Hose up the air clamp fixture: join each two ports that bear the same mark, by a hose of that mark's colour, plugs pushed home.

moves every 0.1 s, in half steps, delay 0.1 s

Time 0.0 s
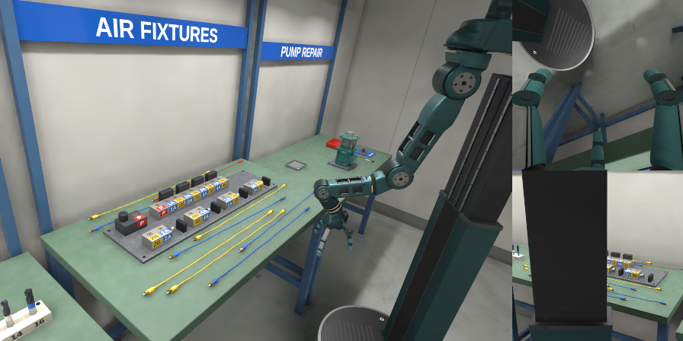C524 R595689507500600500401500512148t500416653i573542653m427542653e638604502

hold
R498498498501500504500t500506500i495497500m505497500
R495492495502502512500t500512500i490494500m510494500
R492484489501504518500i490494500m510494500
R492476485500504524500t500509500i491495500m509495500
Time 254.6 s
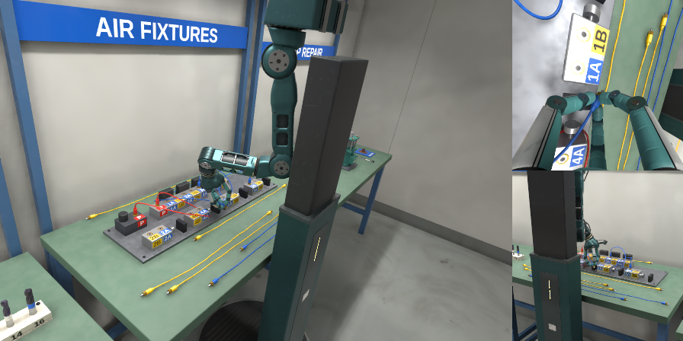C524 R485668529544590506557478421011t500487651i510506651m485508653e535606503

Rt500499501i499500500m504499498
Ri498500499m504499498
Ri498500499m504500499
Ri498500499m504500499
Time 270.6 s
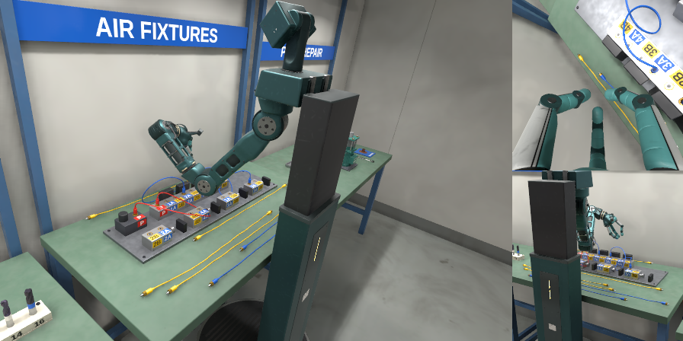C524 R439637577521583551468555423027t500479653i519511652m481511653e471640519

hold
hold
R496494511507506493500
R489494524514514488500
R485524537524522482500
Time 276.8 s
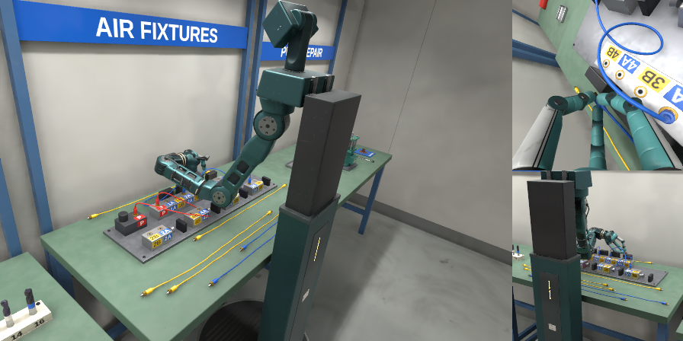C524 R456659581544564562464576447010t500487652i506504651m483510655e486649516

R495522507i507504503m511493495
R495516505i508505503m512493494e504494499
R495506505i509505504m513493494e504484499
R495490505m513493493e504472499
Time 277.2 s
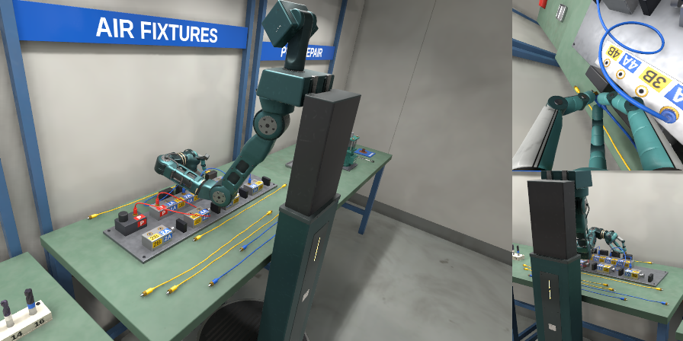C524 R456659581544565562464576446010t500487652i508505651m485509654e485648516

R498472502i507504503m512493493e502462500
R502454498e500456500
R502444498e498454500
R500448500i497498498m502499499e498456500
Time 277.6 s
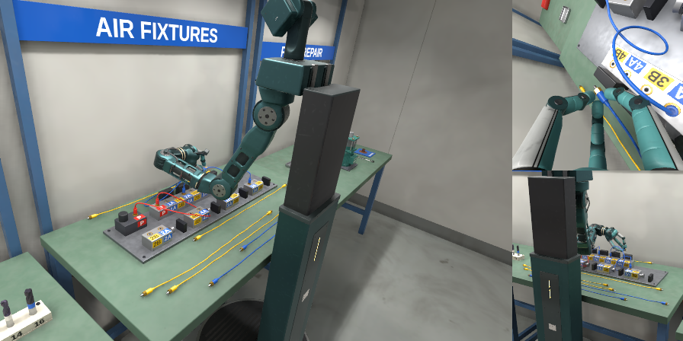C524 R456652581544565563463576447010t500487653i519511655m495503649e486641516

R498456502i495497498m501500500e498456500
R500460502i493496497m499501501e500456500
R500458500i492496497m498501502e500456500
R500456498i492495497m498501502e500456500
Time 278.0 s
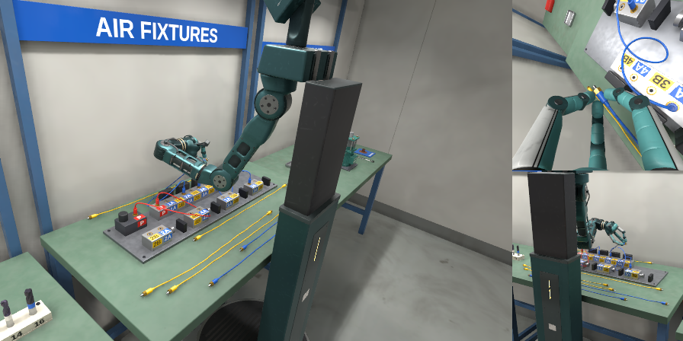C524 R456642582544565563463576447010t500487653i517510654m493504650e486632516

R500458498i492496497m498501501e500456500
R500458500i494496497m498501501e500456500
R500458502i499500500m497502501e500456500
R500456502i502501501e500456500
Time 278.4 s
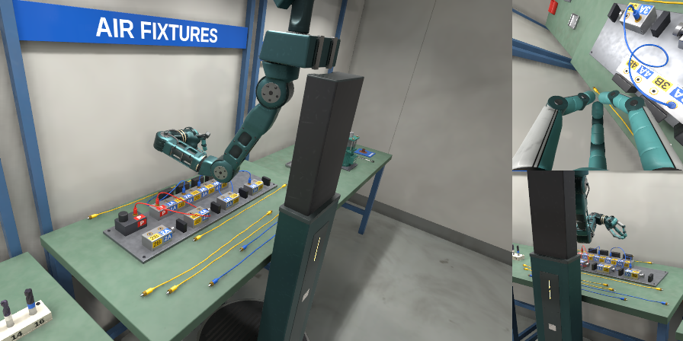C524 R456633581544565563463576447006t500487652i509505651m491505652e486623516

R500456500e500456500
R500456500e500456500
R500456500e500456500
R500458500e500456500
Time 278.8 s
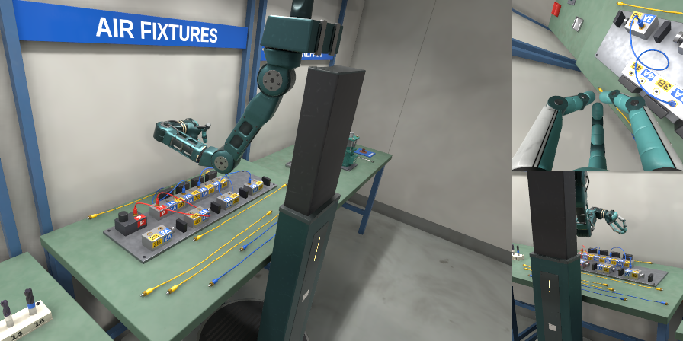C524 R456624582544565563463576447009t500487652i511506652m489507652e486614516

R500458500e500456500
R500458500e500456500
R500462500e502458500
R500472500e502462500
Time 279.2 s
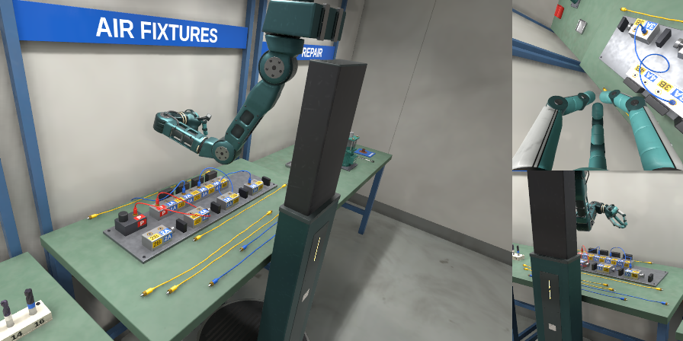C524 R455615582544565563463576447009t500487652i511506652m489507652e486605516

R502484500e502476500
hold
R500500500
hold
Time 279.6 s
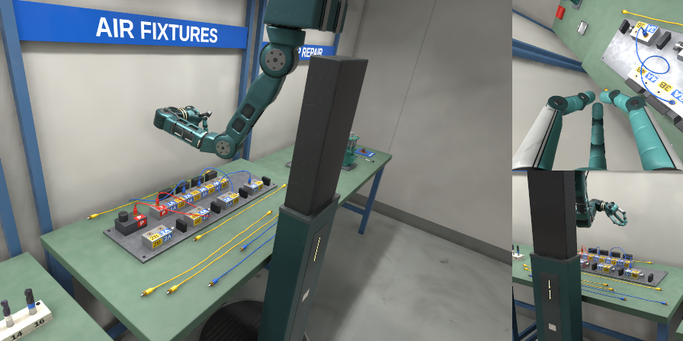C524 R456612582544565563463576447009t500487652i511506652m489507652e486599516

hold
hold
hold
hold
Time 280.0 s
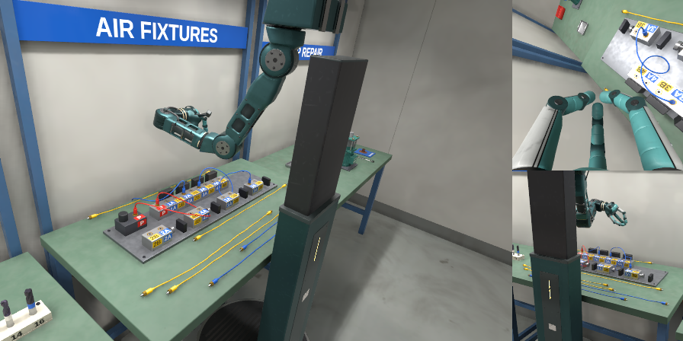C524 R456612582544565563463576447009t500487652i511506652m489507652e486599516

hold
hold
hold
hold
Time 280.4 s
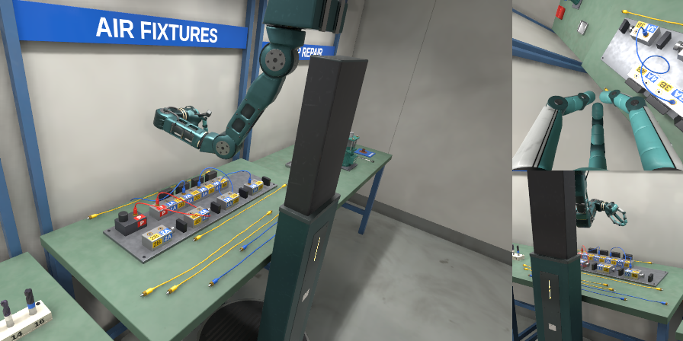C524 R456612582544565563463576447009t500487652i511506652m489507652e486599516

hold
hold
hold
hold
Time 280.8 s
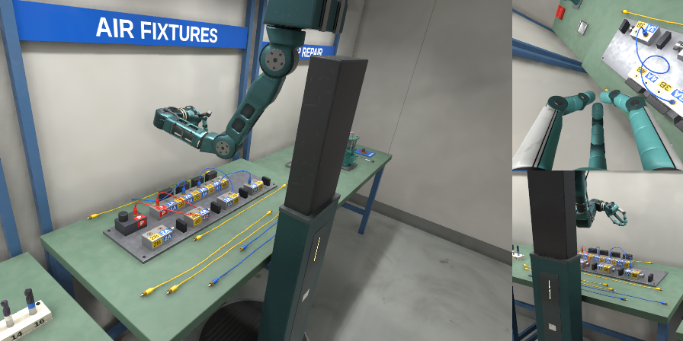C524 R456612582544565563463576447009t500487652i511506652m489507652e486599516

hold
hold
R499496496499500510500
R497494494497498523500
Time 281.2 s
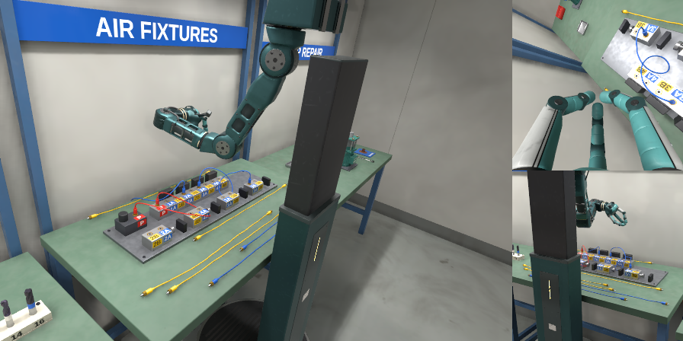C524 R456612582543565563463576447009t500487652i511506652m489507652e486599516

R494504489496496543500
R491518483495494559500
R490530475492496570500
R489532469489498576500
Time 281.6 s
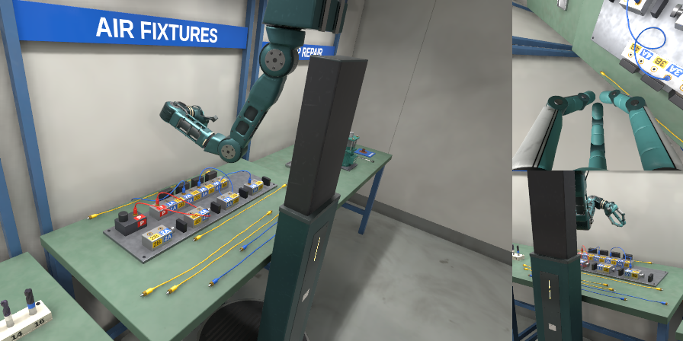C524 R453615579517577561442558443009t500487652i511506652m489507652e491602515

R489532463485500579500
R487530455485504577500
R486528445481508576500
R485526438477514576500
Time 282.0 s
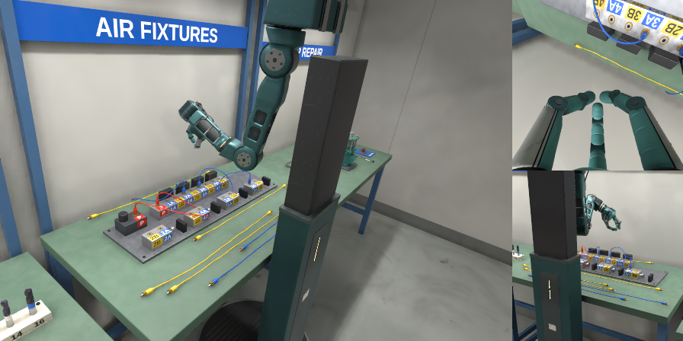C524 R449622570472580553421512440009t500487652i511506652m489507652e505606510

R486520429472520573500
R486514421468524569500
R487510413463528566500
R489508409459530563500
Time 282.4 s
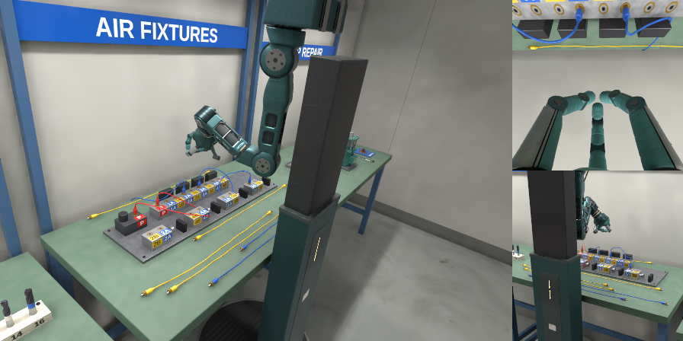C524 R446625554440567544421458456009t500487652i511506652m489507652e521607505

R490506404454534555500
R493506400448538548500
R499510397443542539500
R505514396438542529500
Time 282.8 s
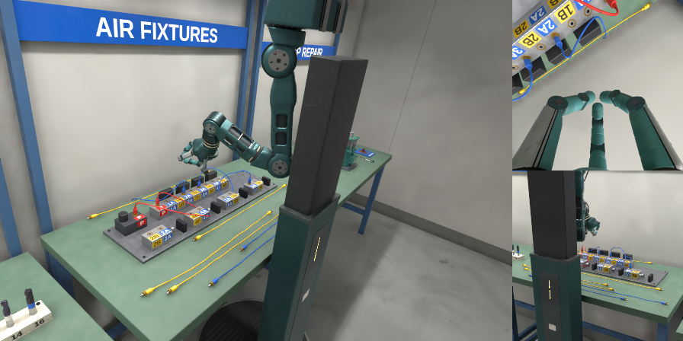C524 R444626534428556541437422496009t500487652i511506652m489507652e534606504

R515522399436544518500
R526528399434544506500
R530536405434544493500
R529542409435546483500
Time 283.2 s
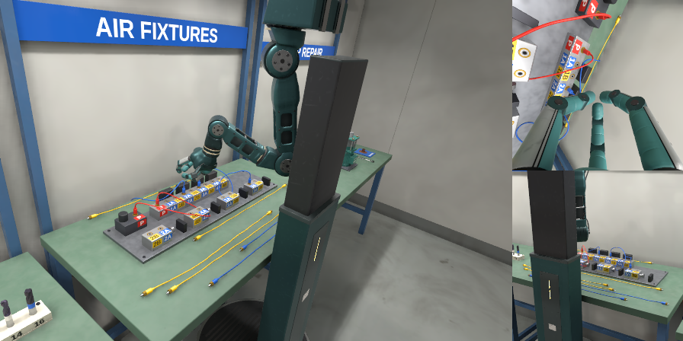C524 R449631513435567536452427549009t500487652i511506652m489507652e538605507

R522548416437544473500
R517552421440542464500
R508554430445540458500
R503558441449538453500
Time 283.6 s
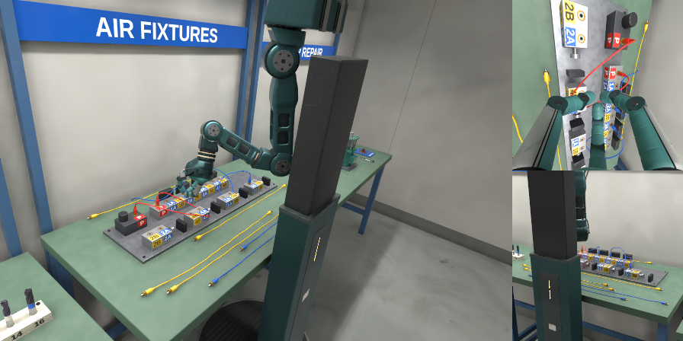C524 R455642495461590519464466587009t500487652i511506652m489507652e534606507

R495566454452536450500
R489574469459530452500
R489576483471520466500
R493570495483512480500
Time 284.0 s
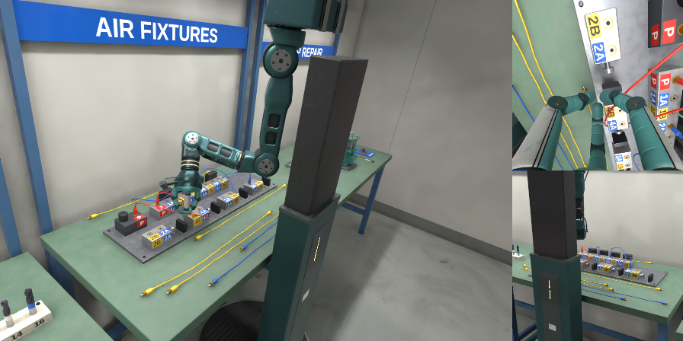C524 R455656485496600494481505598009t500487652i511506652m489507652e521607505

R498554502
R499536506
R501520504
R500508502500500500500
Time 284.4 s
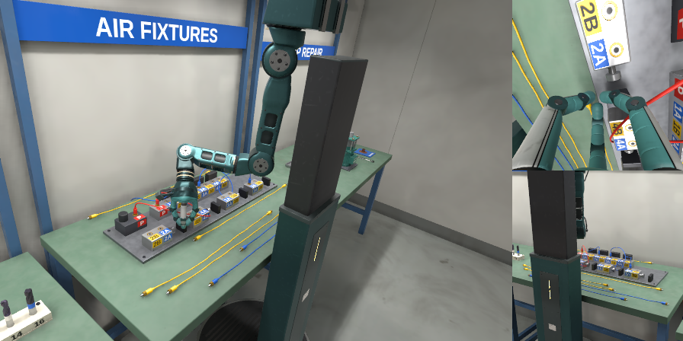C524 R455666486501599489485511598009t500487652i511506652m489507652e517607505

R500502502
hold
hold
hold
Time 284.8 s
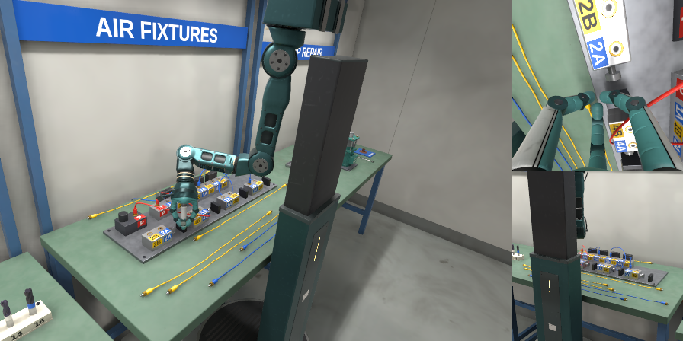C524 R455667486502599489485511598009t500487652i511506652m489507652e517607506

hold
hold
hold
hold
